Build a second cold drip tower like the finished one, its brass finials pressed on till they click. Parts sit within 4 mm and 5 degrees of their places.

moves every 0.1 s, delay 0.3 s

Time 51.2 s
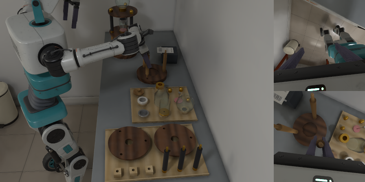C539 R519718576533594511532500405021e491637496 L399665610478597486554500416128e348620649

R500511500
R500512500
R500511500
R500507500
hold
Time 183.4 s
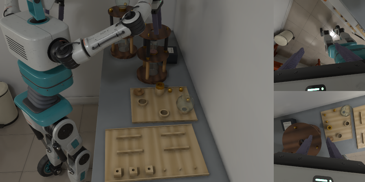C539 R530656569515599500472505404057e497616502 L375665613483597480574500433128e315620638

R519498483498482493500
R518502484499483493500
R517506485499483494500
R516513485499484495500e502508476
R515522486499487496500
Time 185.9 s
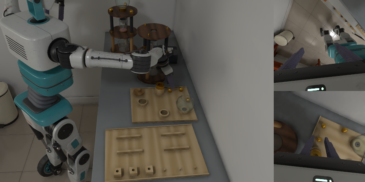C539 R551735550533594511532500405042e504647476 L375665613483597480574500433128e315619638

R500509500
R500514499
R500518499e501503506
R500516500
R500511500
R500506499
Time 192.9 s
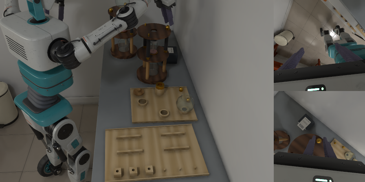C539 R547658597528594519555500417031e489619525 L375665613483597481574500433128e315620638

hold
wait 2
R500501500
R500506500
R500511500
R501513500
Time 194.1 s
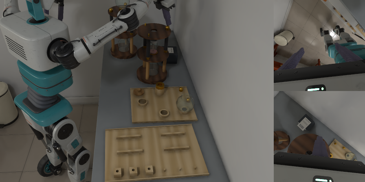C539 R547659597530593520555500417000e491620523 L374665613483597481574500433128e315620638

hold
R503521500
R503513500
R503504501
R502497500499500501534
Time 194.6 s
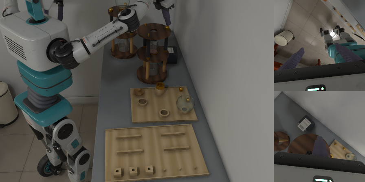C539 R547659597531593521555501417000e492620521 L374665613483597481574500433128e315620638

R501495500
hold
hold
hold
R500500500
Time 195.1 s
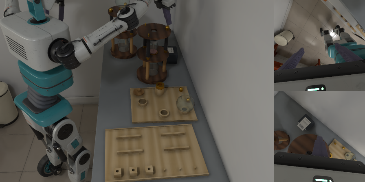C539 R547658597529594519555500417000e490619524 L375665613483597480574500433128e315620638

R500501500
R499506499
R497513498
R497516497
R497515497e507501490
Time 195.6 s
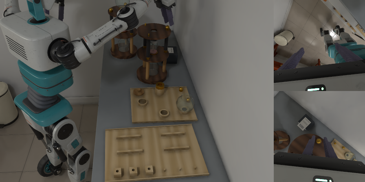C539 R547658597529594519555500417034e490619524 L375665613483597481574500433128e315620638

R497509499e504499495
hold
hold
R501500500500500500482
R500500500
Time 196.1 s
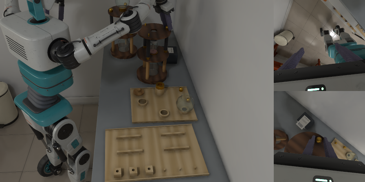C539 R546664596529594519555500417034e493621519 L375665613483597480574500433128e315620638

hold
R500500500
hold
hold
hold
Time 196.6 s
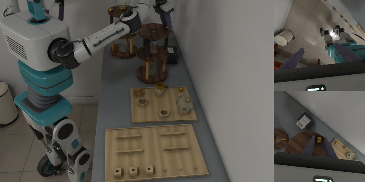C539 R546664596529594519555500417034e493621519 L375665613483597480574500433128e315619638

R500499500500500500493
R500497500500500500504
R500496500
R500495500
hold
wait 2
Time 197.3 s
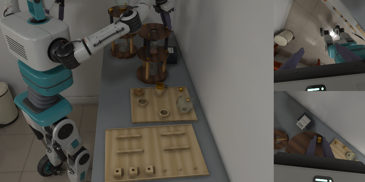C539 R546664596529594519555500417023e493621519 L375665613483597480574500433128e315619638

hold
hold
R500501500
R500503500
R500504500
R500503500500500500513
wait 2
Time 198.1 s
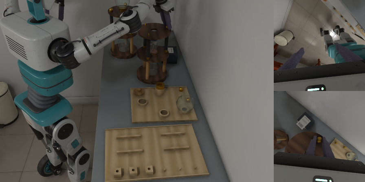C539 R546664596529594519555500417023e493621519 L375665613483597480574500433128e315619638

hold
R500499500
R499492500
R499482500
R500469500
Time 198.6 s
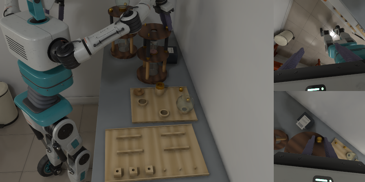C539 R546665596529594519555500417036e493621519 L375665613483597480574500433128e315619638

R502463497
R508480483501500498500
R517503468502500497506
R523518458502500496500
R522524457503500496500
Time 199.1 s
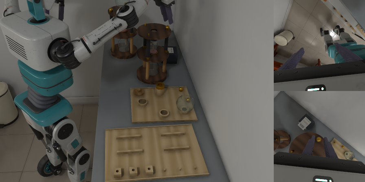C539 R546653596529594519555500417036e489616524 L375665613483597480574500433128e315619638

R520526458503500496500
R520528459503500497500
R520532461503500497500
R519536464502500496500
R516540469502500496500
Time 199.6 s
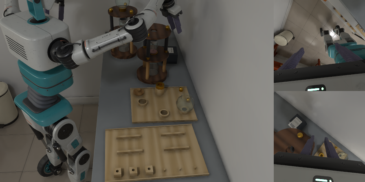C539 R557661575536590523555500417042e500622495 L375665613483597480574500433128e315620638

R513544474
R510549480501500499500
R507552486e499516485
R504553492e500513493
R502553496e501514498
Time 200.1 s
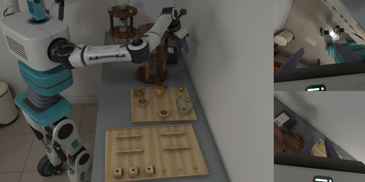C539 R566681557541587527555500417042e502634474 L375665613483597480574500433128e315620638

R500554499e502514503
R500554500
R500551500
R500547500
R500537500
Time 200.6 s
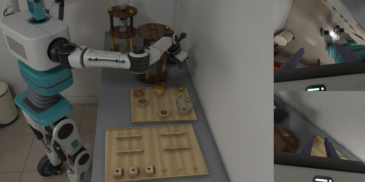C539 R568711553541587528555500417042e502642470 L375665613483597480574500433128e315619638

R500525500
R499512500
hold
R500500500
hold
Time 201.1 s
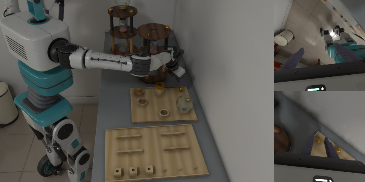C539 R568734553541587528556500417042e503649474 L375665613483597481574500433128e315620638

hold
R500504500
R500509500
R501514499
R501517500500501500500
R500516500
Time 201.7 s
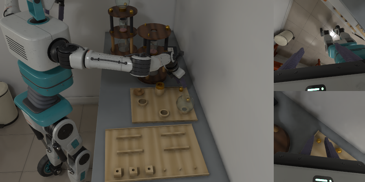C539 R568735553541587528556500417042e503650474 L375665613483597480574500433128e315620638

R500512500
R500507499
R500502500
hold
R500500500499500500474
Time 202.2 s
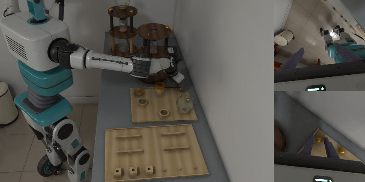C539 R569743552542587527555500416042e503653477 L375665613483597480574500433128e315620638

hold
R500500500
hold
hold
hold
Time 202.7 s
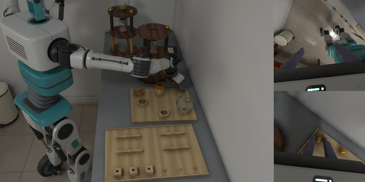C539 R569744552542587527555500416023e504653477 L375665613483597480574500433128e315620638

R500499500
R500493500
R500484500
R500473500
R500463500
R500454500e499483489
R500449500e497480490
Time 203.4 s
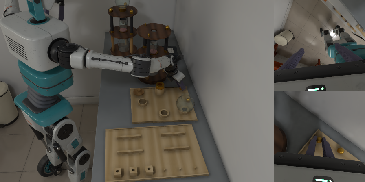C539 R569739552542587527555499416023e503652476 L375665613483597480574500433128e315620638

R500448500
R499448501500500500500
R499447501
R499447502
R496448505
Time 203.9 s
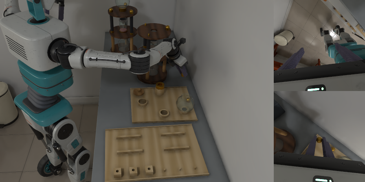C539 R569713552542587527555500416023e503643471 L375665613483597480574500433128e315620638

R493449508
R489451513
R485453517e499480513
R480458522
R476462526
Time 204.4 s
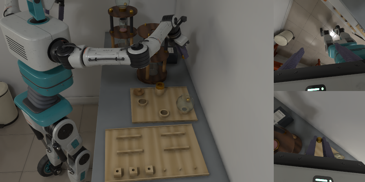C539 R566684555542587527555500416023e502636471 L375665613483597480574500433128e315620638

R472468530
R470473533
R468478535
R466482537
R465485537
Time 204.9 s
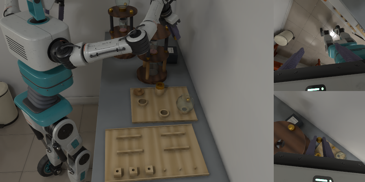C539 R553663569542587527555499416023e501626481 L375665613483597481574500433128e315620638

R466486537501499500500e492484530
R466486537
R465486537
R465487538
R466489537
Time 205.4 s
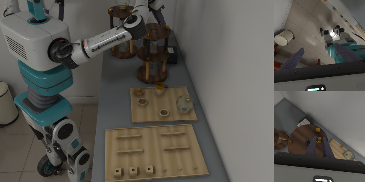C539 R534653589542586527555500416023e498617497 L375665613483597481574500433128e315619638

R470502533
R476517526
R487523515
R495520506
R499512501
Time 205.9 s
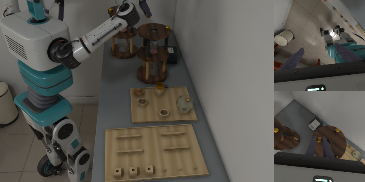C539 R516651608542586527555500416023e491612516 L374665613483597481574500433128e315619638

hold
R500500499
hold
hold
R501502500
R502506500
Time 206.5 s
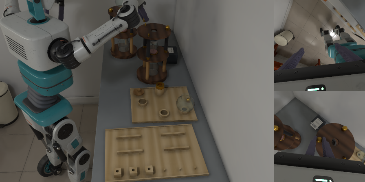C539 R514658611542586528555500417023e491615518 L375665613483597480574500433128e315619638

R502508500499500500500
R501507499
R500506500
R500506500
R500504500
hold
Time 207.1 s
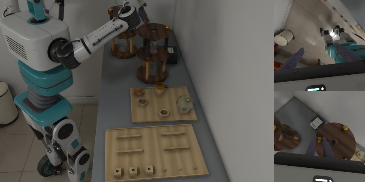C539 R515661610542587527555499417023e491616518 L375665613483597480574500433128e315620638

hold
R500503500
R500506500500500500510
R500504500500500500508
hold
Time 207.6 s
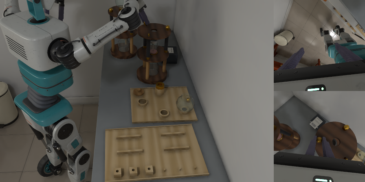C539 R515662610542587527555499417023e492617518 L375665613483597480574500433128e315620638

hold
R500499500
R501494501
R502488502
R502485502
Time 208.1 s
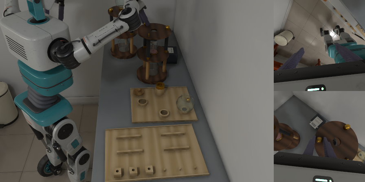C539 R515664610542587527555499417031e492617518 L375665613483597480574500433128e315619638

R502486501
R502491501
hold
hold
R500500500500500500469
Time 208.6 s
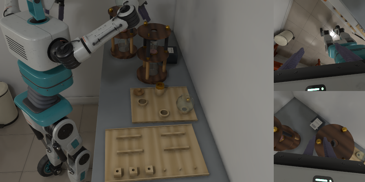C539 R516657611542587527555499417031e491615519 L375665613483597480574500433128e315619638

hold
hold
hold
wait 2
R500501500
R500506500
